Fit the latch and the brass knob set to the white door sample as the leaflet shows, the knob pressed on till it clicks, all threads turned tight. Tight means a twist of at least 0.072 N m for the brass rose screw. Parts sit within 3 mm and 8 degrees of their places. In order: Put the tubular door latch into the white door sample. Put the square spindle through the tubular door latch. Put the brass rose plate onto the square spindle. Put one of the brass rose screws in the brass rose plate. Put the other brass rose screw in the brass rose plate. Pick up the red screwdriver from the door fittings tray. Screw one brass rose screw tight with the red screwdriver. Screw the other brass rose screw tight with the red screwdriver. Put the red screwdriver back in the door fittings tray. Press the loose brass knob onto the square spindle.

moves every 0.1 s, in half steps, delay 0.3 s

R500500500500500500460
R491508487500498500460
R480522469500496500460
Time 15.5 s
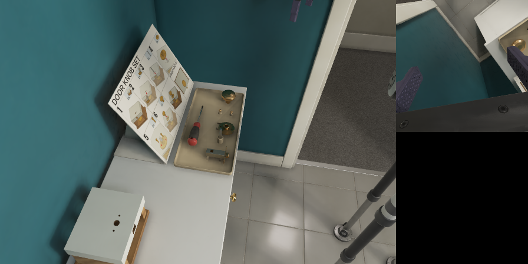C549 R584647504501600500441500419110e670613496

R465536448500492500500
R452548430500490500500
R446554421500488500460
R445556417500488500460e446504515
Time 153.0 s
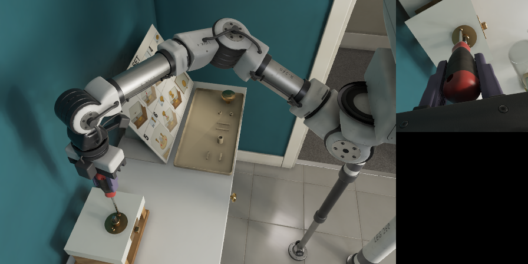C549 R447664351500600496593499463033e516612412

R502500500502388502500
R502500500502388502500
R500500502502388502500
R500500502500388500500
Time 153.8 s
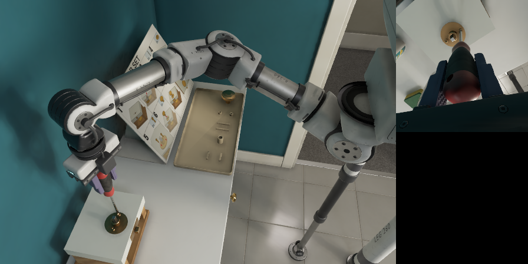C549 R447664351504600499536499593033e512620411

R500500500500388500500
R498500502500388500500
R498500502500388502500
R498500500500386502500
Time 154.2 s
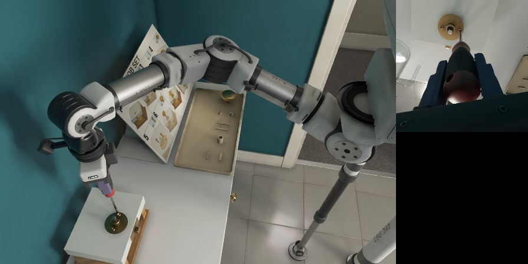C549 R447664351503600502468499595033e511622410

R500500500502386502500
R500500500502388502500
R500500498502388500500e505494505
R498500498500388500500
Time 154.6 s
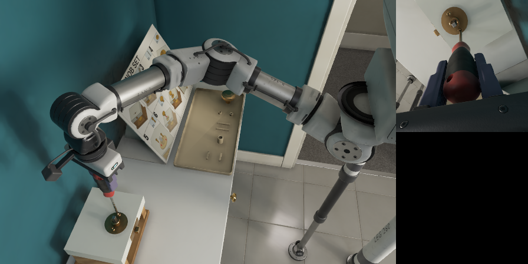C549 R447664352500600503406499534033e510625411

R500500500500386500500
R500500500500386502500
R500500500502388502500
R500500500502396502500
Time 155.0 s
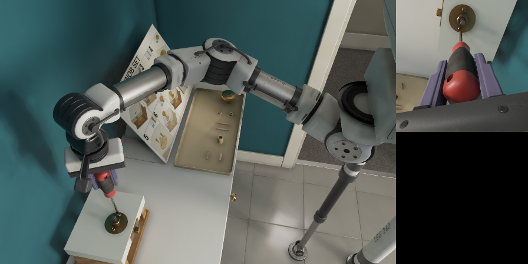C549 R447664351497600502410498456033e511625413

R500506498500432500500
R500512500500480500500
R500510500500540500500
R500506500500586498500
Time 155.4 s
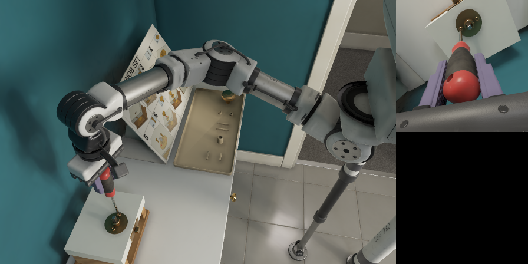C549 R447664351496600500464498407033e511628414

R500504500500608498500
R500504500500612498500
R500504502500614498500
R500504502498616498500
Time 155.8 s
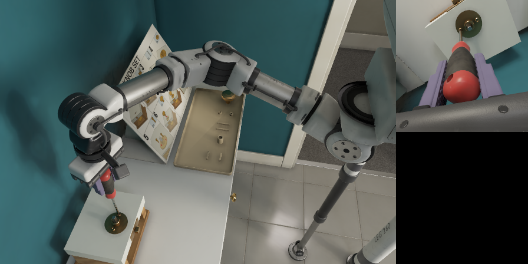C549 R447665351496600501435498424033e511626413

R500504500498616500500
R500504500500614500500
R500504498500614500500
R500504500500616500500
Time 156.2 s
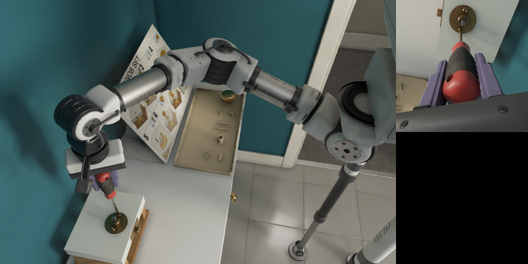C549 R447665352499600503401499484033e511624412

R500504500500616500500
R500504500500614500500
R500504498500614500500
R498504498500614500500e500500500
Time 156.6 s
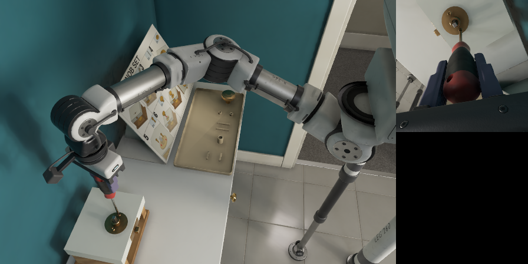C549 R447665351501600503420499560033e511621411

R498504500500616500500
R498504500500616500500
R498504500500616500500
R498504500500614500500
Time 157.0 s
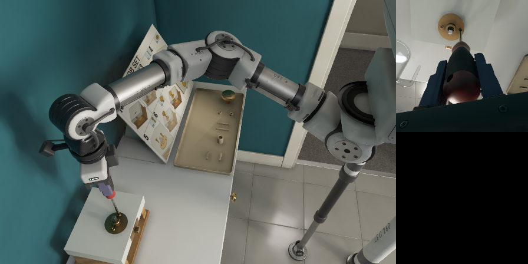C549 R447665351504600501488499599033e512619410

R498504500500614500500
R498504500500614500500e509486506
R498504500502614500500e505494505
R498504500502614500500e500510508
